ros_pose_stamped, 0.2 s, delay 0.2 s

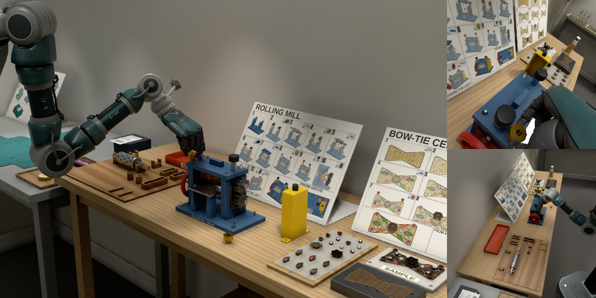R 284 -512 168, 19 -8 -98, -38 -93 0, 10, tips 15 30 124, 15 64 125, 7 45 63, -10 43 56, -22 41 51. Base. Camera -1206 -813 648, 95 13 -29, 14 -99 0
pose: {position: {x: 0.2842, y: -0.5123, z: 0.1683}, orientation: {x: 0.976, y: -0.191, z: 0.099, w: 0.020}}
gripper: {position: 0.0097}
thumb: {thumb_x: 0.0147, thumb_y: 0.0296, thumb_z: 0.1243}
index: {index_x: 0.0151, index_y: 0.0639, index_z: 0.1251}
middle: {middle_x: 0.0065, middle_y: 0.0447, middle_z: 0.0632}
ring: {ring_x: -0.0098, ring_y: 0.0426, ring_z: 0.0561}
little: {little_x: -0.0218, little_y: 0.0414, little_z: 0.0510}
base: {forward: 0.0000, left: 0.0000, turn_left: 0.000}

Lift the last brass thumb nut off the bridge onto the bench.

pose: {position: {x: 0.2840, y: -0.5131, z: 0.1723}, orientation: {x: 0.994, y: -0.047, z: 0.102, w: 0.005}}
gripper: {position: 0.0000}
thumb: {thumb_x: 0.0170, thumb_y: 0.0490, thumb_z: 0.1173}
index: {index_x: 0.0182, index_y: 0.0457, index_z: 0.1188}
middle: {middle_x: 0.0065, middle_y: 0.0445, middle_z: 0.0636}
ring: {ring_x: -0.0107, ring_y: 0.0424, ring_z: 0.0559}
little: {little_x: -0.0214, little_y: 0.0414, little_z: 0.0509}
base: {forward: -0.0001, left: 0.0000, turn_left: 0.000}
